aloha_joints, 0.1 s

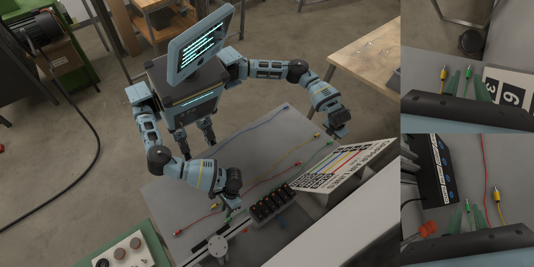R joints 115 12 -106 69 -103 86 -34, 622 -124 83, 23 -32 -92, -97 -9 -21, 26. L joints 112 59 -102 66 77 -84 102, 547 582 75, -2 31 -95, 100 6 0, 32. Torso joints 450. Base. Camera 881 -268 1119, -55 19 -81, 45 89 -10
[1.960, 1.026, -1.778, 1.145, 1.347, -1.465, 1.789, 0.29, 2.007, 0.201, -1.853, 1.208, -1.798, 1.498, -0.590, 0.24, 0.450, 0.000, 0.000, 0.000]

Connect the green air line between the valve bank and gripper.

[1.959, 0.985, -1.797, 1.105, 1.327, -1.457, 1.779, 0.29, 2.000, 0.183, -1.852, 1.184, -1.806, 1.486, -0.591, 0.24, 0.451, 0.000, 0.000, 0.000]
